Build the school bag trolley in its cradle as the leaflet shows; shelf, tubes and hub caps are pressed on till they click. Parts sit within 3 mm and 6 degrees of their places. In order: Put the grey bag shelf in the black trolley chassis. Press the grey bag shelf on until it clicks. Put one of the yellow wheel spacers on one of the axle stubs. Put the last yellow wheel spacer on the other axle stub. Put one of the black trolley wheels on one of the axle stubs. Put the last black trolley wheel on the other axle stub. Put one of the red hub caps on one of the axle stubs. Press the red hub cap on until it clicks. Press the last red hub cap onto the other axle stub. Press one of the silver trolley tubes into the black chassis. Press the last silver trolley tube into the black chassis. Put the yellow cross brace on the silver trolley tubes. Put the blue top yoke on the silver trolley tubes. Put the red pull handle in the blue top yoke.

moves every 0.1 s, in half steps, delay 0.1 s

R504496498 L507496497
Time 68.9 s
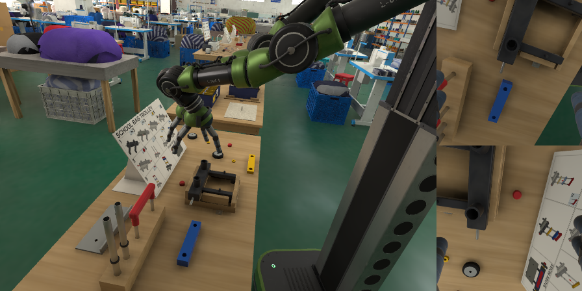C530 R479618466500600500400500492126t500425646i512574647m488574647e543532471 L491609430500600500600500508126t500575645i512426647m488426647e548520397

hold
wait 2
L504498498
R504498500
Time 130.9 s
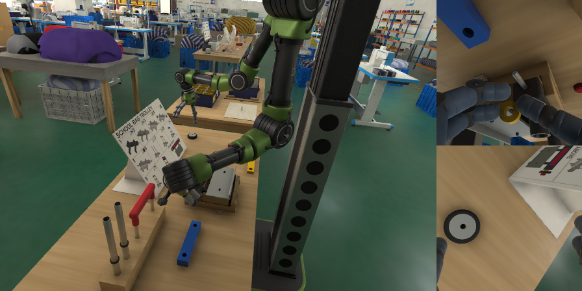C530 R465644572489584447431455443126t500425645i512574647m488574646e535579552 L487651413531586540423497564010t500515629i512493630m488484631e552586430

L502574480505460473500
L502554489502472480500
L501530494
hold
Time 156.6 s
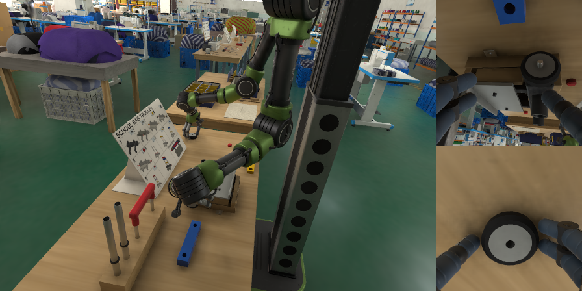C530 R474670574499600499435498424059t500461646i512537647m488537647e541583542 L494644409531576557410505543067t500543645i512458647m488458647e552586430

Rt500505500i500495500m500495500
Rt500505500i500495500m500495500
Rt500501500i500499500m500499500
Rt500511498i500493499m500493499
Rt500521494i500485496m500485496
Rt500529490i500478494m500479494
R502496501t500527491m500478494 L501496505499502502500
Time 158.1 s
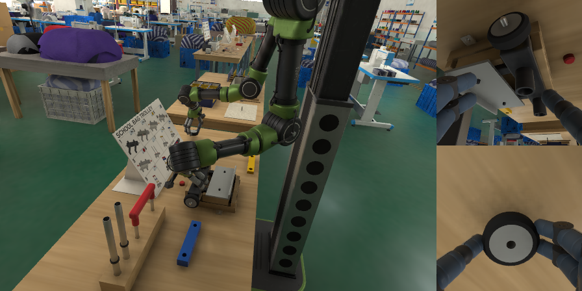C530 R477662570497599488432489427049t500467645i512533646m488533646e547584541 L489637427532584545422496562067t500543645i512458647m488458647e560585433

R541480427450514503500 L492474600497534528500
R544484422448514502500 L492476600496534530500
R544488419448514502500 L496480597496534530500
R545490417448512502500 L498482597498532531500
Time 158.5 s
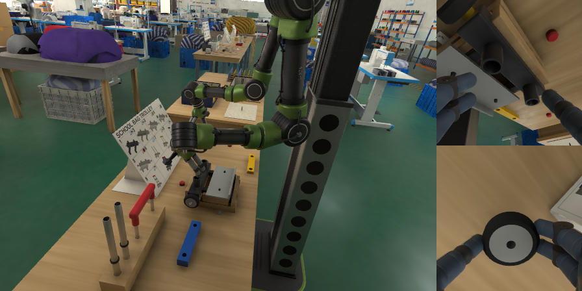C530 R483659558494592462427470438049t500467645i512533646m488533646e553585540 L487633443527589536436488576067t500543645i512458647m488458647e566585432

R543492416448512502500 L503484597498532531500
R542496413446510501500 L505486596498532531500
R542500413446510501500 L507488597498532531500
R541502412447510499500 L512490598498532531500
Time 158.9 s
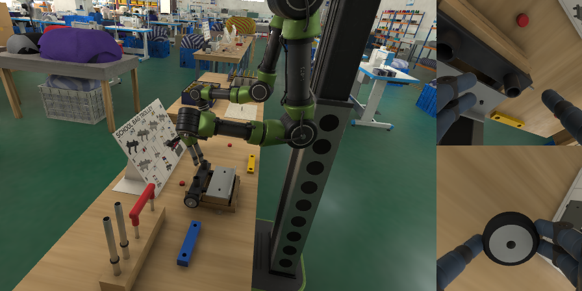C530 R489657544490578439424455454049t500467645i512533646m488533646e559586539 L486631458518594529454481587067t500543645i512458647m488458647e571584427

R539504411447510499500 L515492595499532532500
R539504411448510497500 L518494595499532532500
R536506412446508496500 L521496594499532532500
R532508414448508494500 L523496595499530532500
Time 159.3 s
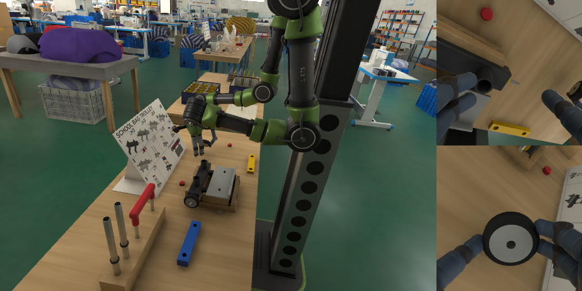C530 R495658530487558420421445473049t500467645i512533646m488533646e563586537 L488630473506596525473477594067t500543645i512458647m488458647e572583420

R530510415448508494500 L527498595499532532500
R526510418448508494500 L530500595499532532500
R522510420449508493500 L534502592499532532500
R517510424450508491500 L536502591500532531500
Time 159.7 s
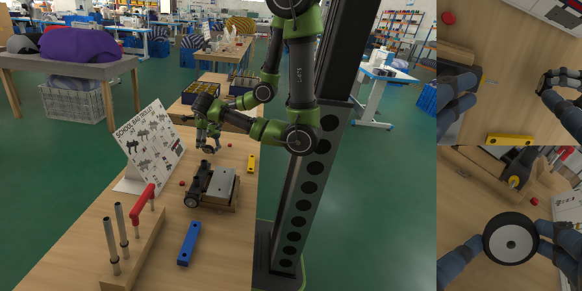C530 R500659516485534407419442492049t500467645i512533646m488533646e563586537 L491629488494597524494476597067t500543645i512458647m488458647e570583414

R513510427450508491500 L538504585501530529500
R510510432452508490500 L535504574502526527500
R507506453465506493500 L525502552503518518500
R504502474480504495500 L516500528
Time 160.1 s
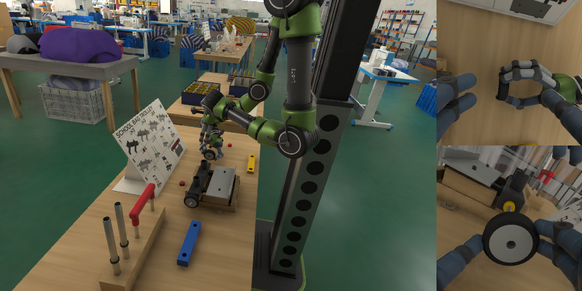C530 R502660504482507402416447512049t500467645i512533646m488533646e555586540 L496630501482595525514477596067t500543645i512458647m488458647e565583410

hold
hold
hold
hold
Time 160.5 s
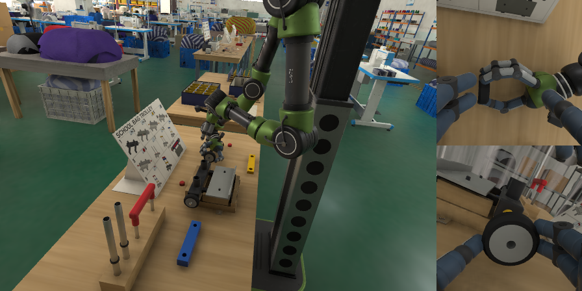C530 R502660501480499402415450518049t500467645i512533646m488533646e550585541 L497630505479594527519477595067t500543645i512458647m488458647e564583409

R501500498
hold
L501500498
L499500497
hold
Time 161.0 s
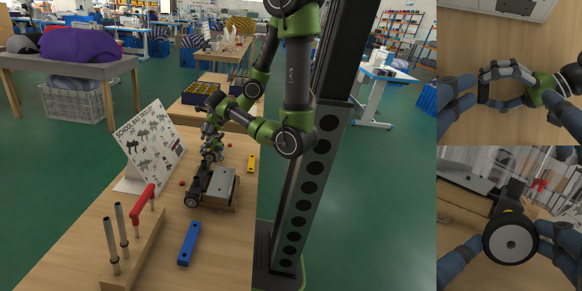C530 R502660501480499402415450518049t500467645i512533646m488533646e550585541 L497630505480594527519476595067t500543645i512458647m488458647e564583409

hold
hold
R501498487 Lt500496500i500504500m500504500
R500498477 L503498499499500502500t500488500i500512500m500512500
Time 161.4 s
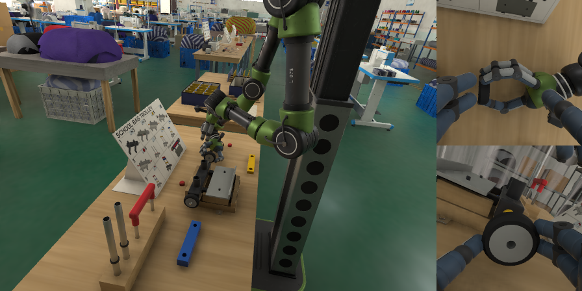C530 R502660501480499402415450518049t500467645i512533646m488533646e550585541 L497630505480594527519476595067t500543645i512458647m488458647e564583409

R499498467497502501500 Lt500488500m500512500
R498498464 Lt500488500i500512500m500512500
R498498468 Lt500497500i500503500m500503500
R498500476 Lt500489497i500509498m500509498
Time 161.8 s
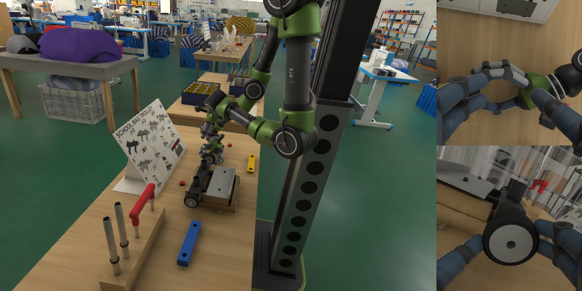C530 R502660496479498402415450519049t500467645i512533646m488533646e551585540 L497630505479594527519477595042t500530645i512471647m488471647e564583409

R499500483 Lt500498500i500501500m500501500
R499500486 Lt500490498i500509498m500509498
R499498486 Lt500501502i500501501m500501501
R499498486 Lt500494499i500506499m500506499
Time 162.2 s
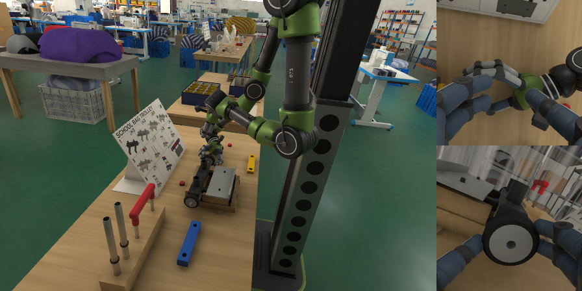C530 R501660493479498402415450519049t500467645i512533646m488533646e551585539 L497630505479594527519477595030t500523644i512476646m488476646e564583409

Lt500503501i500498501m500498501
hold
Lt500504501
hold
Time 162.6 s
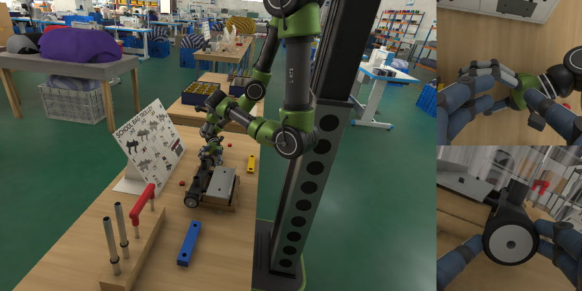C530 R501660492479498402415450519049t500467645i512533646m488533646e551585539 L497630505479594527519477595031t500524645i512476646m488476646e564583409

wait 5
Rt500525493
hold
hold
R499500490
R497500482
R496500475
R496500475 L503500499
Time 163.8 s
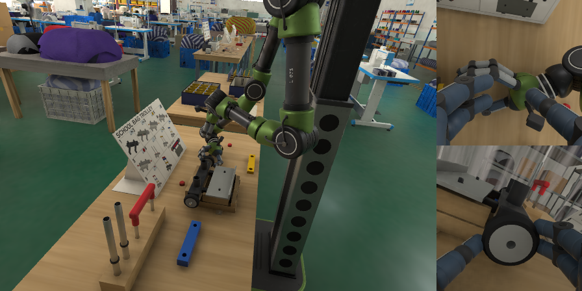C530 R501660491479498402415450519049t500467645i512533646m488533646e551585539 L497630505479594527519477595033t500526645i512475647m488475647e564583409

R498500476
R498498480
R499498486
hold
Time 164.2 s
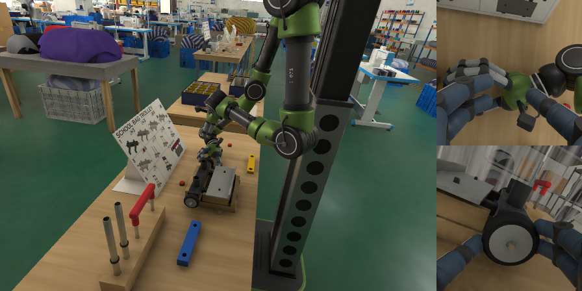C530 R500660487479498402415450519049t500467645i512533646m488533646e550585538 L497630505479594527519477595033t500526645i512475647m488475647e564583409

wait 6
R502500497
hold
hold
R501498498
hold
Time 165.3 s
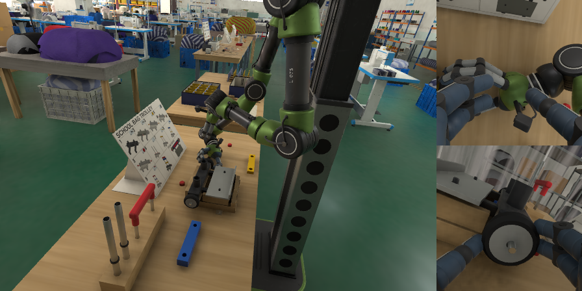C530 R500660486479498402415450519049t500467645i512533646m488533646e550585537 L497630505479594527519477595033t500526645i512475647m488475647e564583409

hold
Rt500513498i500488498m500488498
R502500501t500501500i500499500m500499500
Rt500499500i500501500m500501500
R504500505t500498500i500503500m500503500
R506498517t500497500i500504500m500504500 L503498499
R507498535t500493500i500508500m500507500
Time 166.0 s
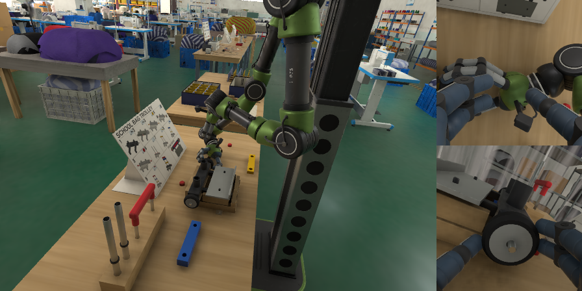C530 R500660486479498402415450519054t500465645i512535647m488536647e550585538 L497630505479594527519477595033t500526645i512475647m488475647e564583409

R501494557503502499500t500493500m500507500
R489488573504504498500i500504500m500504500
R458474582508510495500
R428460583510518492500
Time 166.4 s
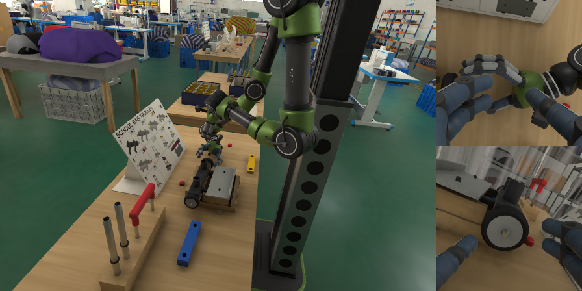C530 R499659495478499402415451519067t500458645i512542647m488542647e551585539 L497630505479594527519477595033t500526645i512475647m488475647e564583409

R405446578513524489500
R395438575514526488500 L503500502500502500500
R391430570514530485500 L518508517498506503500
R391422566514532485500 L535516535495512509500
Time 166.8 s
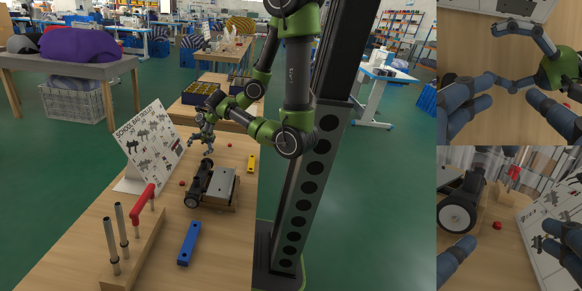C530 R485651507467508406415454526067t500458645i512542647m488542647e552585541 L498630505479594527519477595033t500526645i512475647m488475647e564583409

R394414558515534483500 L554524553492516514500
R398406551516536481500 L564530564491520518500
R405396539515538479500 L572534571490522520500
R416388524516540477500 L573536574492522521500
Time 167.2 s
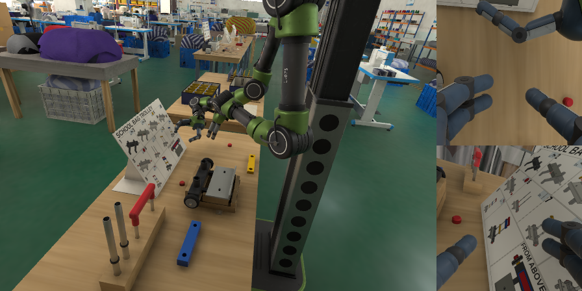C530 R467639517452520415417459538067t500458645i512542647m488542647e552585541 L505634513474594525529483594033t500526645i512475647m488475647e560584409

R432382504515542474500 L573538574492520521500
R454378484515542474500 L573540574492520521500
R481376458514542473500 L572540575493520524500
R509378438514540473500 L569542576493520524500
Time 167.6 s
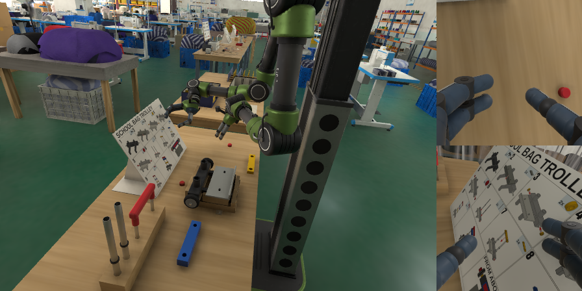C530 R456621518438535430422466552067t500458645i512542647m488542647e557586539 L516641525466591523540492591033t500526645i512475647m488475647e553585412

R538388420513534475500 L566544577495520525500
R563402410510528476500 L563548577494520526500
R587424405509522477500 L559548577493520528500
R604446408508516479500 L556550578493520528500
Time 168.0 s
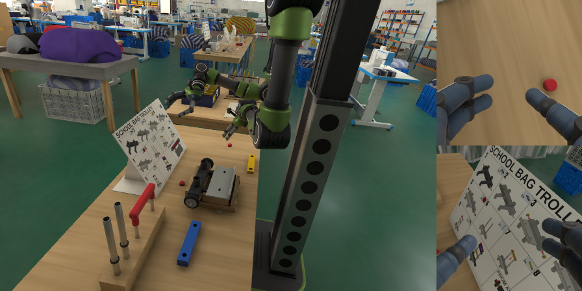C530 R461604506433550445428473564067t500458645i512542647m488542647e568586535 L525648537456587523550502587033t500526645i512475647m488475647e549586422

R619474417509508482500 L549550574492518530500
R629498432509500482500 L542550569492518530500
R633528453509492485500 L531546561493516528500
R629552475508486486500 L523538551495516525500
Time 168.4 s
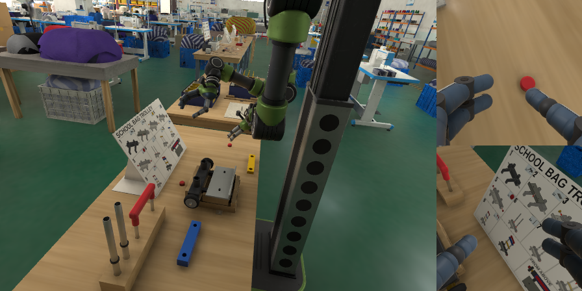C530 R479601494436559451429477566067t500457645i512542647m488542647e584585536 L532656549444580524557515581033t500526645i512475647m488475647e548586436

R618576501507482488500 L515526534497512517500
R607588520506480490500
R586590532505480491500
R566580534504482493500
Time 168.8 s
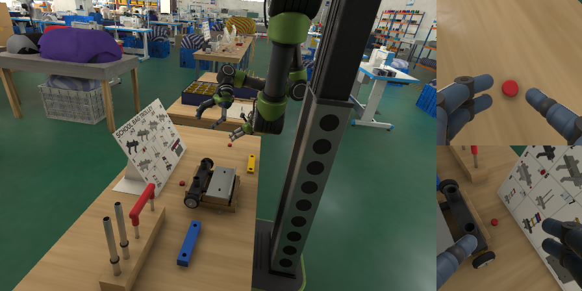C530 R498612494444565449422479558067t500457645i512542647m488542647e599581538 L534660554439575526560523577033t500526645i512475647m488475647e550585446

R541556525503488495500 L501500498500500500500
R522530513
hold
hold
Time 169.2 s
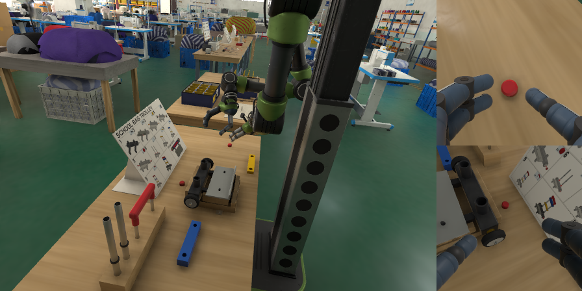C530 R504621498449567446418480553067t500457645i512542647m488542647e604579534 L534660554439575526560523577033t500526645i512475647m488475647e550584446

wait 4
R498500499 L499498497
L497500498
hold
hold
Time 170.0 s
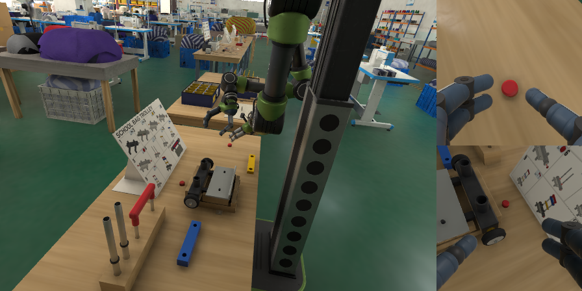C530 R504621498449567446417480553067t500457645i512542647m488542647e604579534 L534660554439575526560523577033t500526645i512475647m488475647e550584446

hold
hold
L493514500
L484530504
L476542505
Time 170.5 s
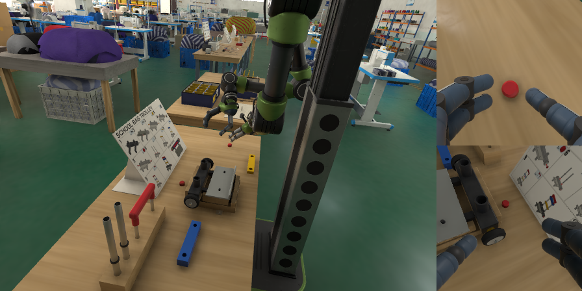C530 R504621498449567446417480553067t500457645i512542647m488542647e604579534 L533661554439575526560523577033t500526645i512475647m488475647e550584446

L477544507
L480540507
L485532505
L491520504
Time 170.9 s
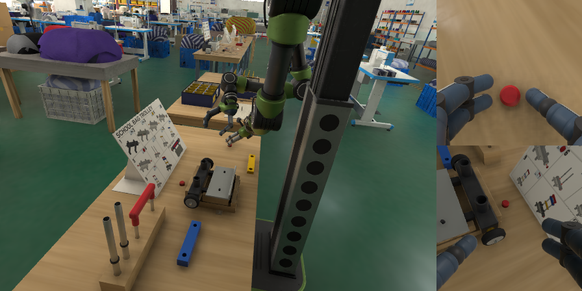C530 R504621498449567446417480553067t500457645i512542647m488542647e604579534 L530668556438574526560523577033t500526645i512475647m488475647e549583450

hold
hold
L498504496
L498504496499500502500t500502501
hold
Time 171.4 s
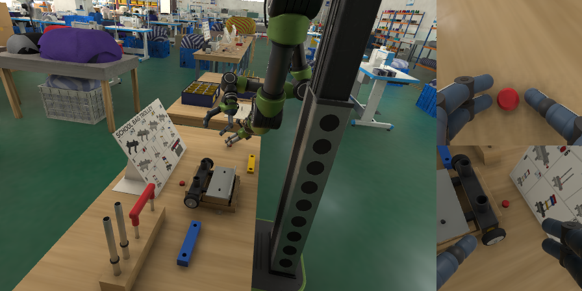C530 R505621498449567446417480553067t500457645i512542647m488542647e604579534 L529669556439574526560522577032t500524645i512475647m488475647e549583452

hold
hold
Lt500498501i500504500m500504500
Lt500496501
Lt500497499i500503499m500503499
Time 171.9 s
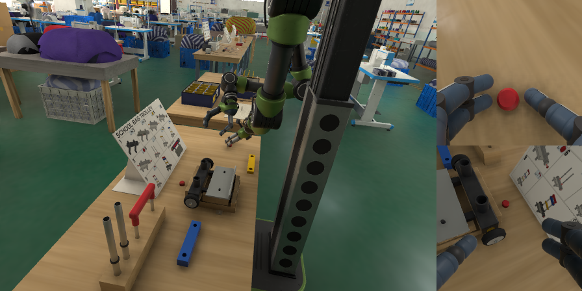C530 R505621498449567446417480553067t500457645i512542647m488542647e604579534 L529669556438574527560522577031t500524645i512476647m488476647e549583452

Lt500496499i500504499m500504499
Lt500496499i500504499m500504499
hold
hold
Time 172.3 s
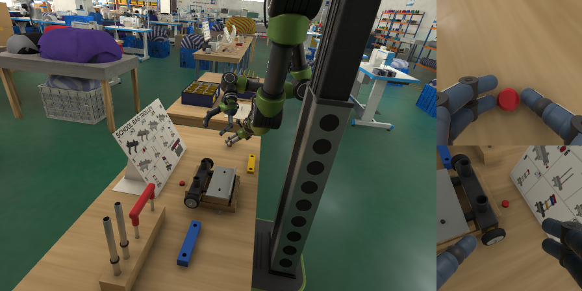C530 R504621498449567446417480553067t500457645i512542647m488542647e604579534 L529669556438574526560523577022t500520644i512480646m488480646e549583452

hold
R497496498 L499498497t500498500i500501500m500502500
R484480495499506497500 L499488497
R468462490500510493500 L499474495500498500500i500501500
R454442487497516489500 L497454482500494493500t500499500
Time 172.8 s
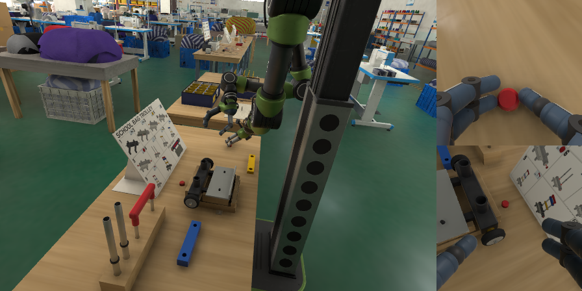C530 R504620498449567446418480553067t500457645i512542647m488542647e604579534 L529669556438574526560523577019t500518645i512483646m488481646e549583452

R444432485497518486500 L495440462499488486500
R439424482496522484500 L490428436498480476500m500503500
R437422481497524482500 L486422415498474468500
R438422479496526479500 L480420400498470464500
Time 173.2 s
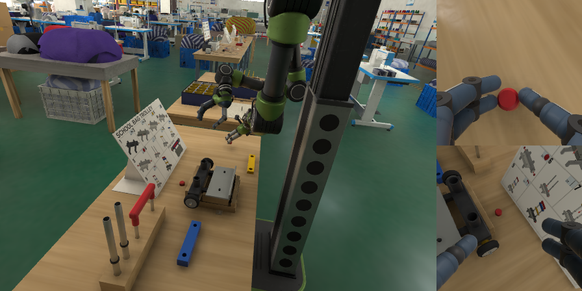C530 R496611497449570450422487561067t500457645i512542647m488542647e596582536 L528661552442578523557520580019t500518645i512483646m488481646e548585444

R440424480496526479500 L477422391497468461500i500501500m500503499
R442430480496526479500 L475424385497466461500t500498499
R447436480497526477500 L475428382496464460500
R454446480498526476500 L475432378496464460500t500497499i500501500m500503499
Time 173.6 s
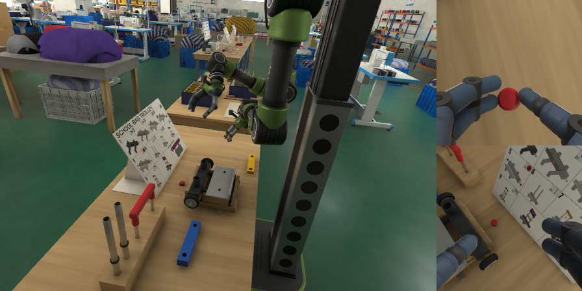C530 R486599494451575456430496572067t500458645i512542647m488542647e582585537 L525650535456589513546510588018t500518645i512484646m488482647e548586427

R458456480500526477500 L473436377496464460500
R464466479501526475500 L471440373497462461500m500504499
R468478476501524475500 L469442372496462463500
R472490476501524475500 L468448369496462463500
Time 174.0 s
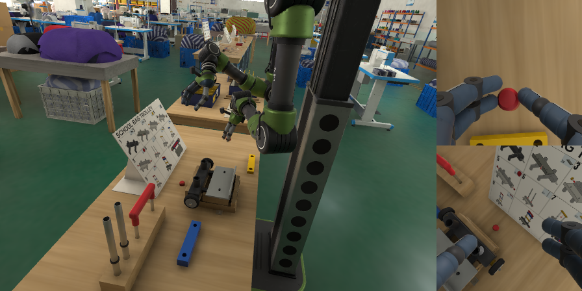C530 R479592491455581463441505581067t500457645i512542647m488542647e570586536 L521639516475597505530502595017t500517644i512485645m488482647e552585413

R478504475504524474500 L468452369495462465500
R483518474505524475500 L467458368495460465500
R489534472506522474500 L466462370495460465500
R492550470508522475500 L464468369495460465500
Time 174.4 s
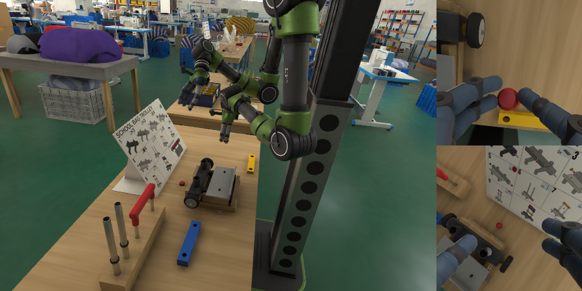C530 R475592487463588470454511588067t500458645i512542647m488542647e562586535 L516632496494600501510500600017t500517644i512485645m488482647e562583403

R494566466510520476500 L464474369497460466500
R497578466510520476500 L462478368497458466500
R500586465511518478500 L462484368497458466500
R502592466510516480500 L462488368497458466500
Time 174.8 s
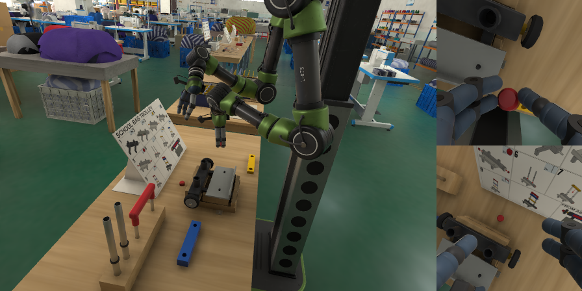C530 R474601482473594478466512593067t500457645i512542647m488542647e559586533 L511627475513599501488501599017t500517644i512485645m488482647e575580407

R502594466511514481500 L461494370499458467500
R501596468512514484500 L460500372498458468500
R501596468511512486500 L458506370500458469500
R502596469510510487500 L459512373500458469500
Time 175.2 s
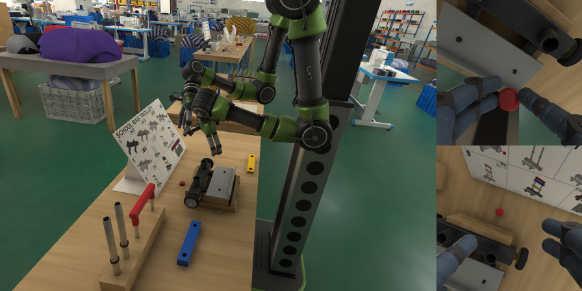C530 R474616477482597486475510596067t500457645i512542647m488542647e557586532 L505625455530595506467504594017t500517644i512485645m488482647e579581422

R502596469510510487500 L459516373501456468500
R502596469511508490500 L459522378502456469500
R501598468511508490500 L459528380502456469500
R500598469511508490500 L461534386504456470500
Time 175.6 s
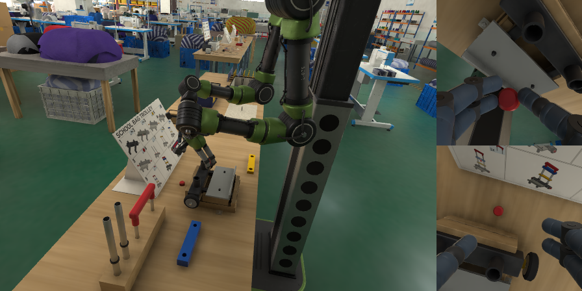C530 R474632472489599492481505598067t500457645i512542647m488542647e555586530 L499627436543589517447510584017t500517644i512485645m488482647e568584431

R500596469510508492500 L462540389504456470500
R502590473510506492500 L464548397506456471500
R501582475509506493500 L464556404507456472500
R502574478506504494500 L467566415509456473500
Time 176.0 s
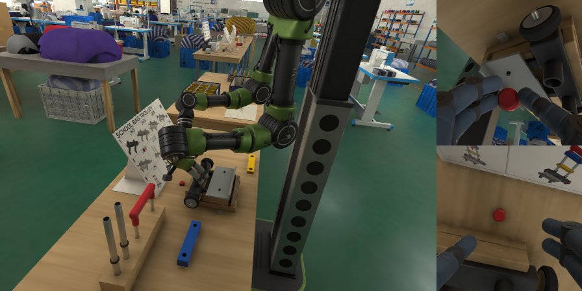C530 R473647468494600499485500599067t500457645i512542647m488542647e550585527 L493633419551580531431518570017t500517644i512485645m488482647e553586429

R500566481506504494500 L469574428511456474500
R501548487 L474584445514456476500
R500526493503502499500 L479592462516458477500
L486594485518462478500
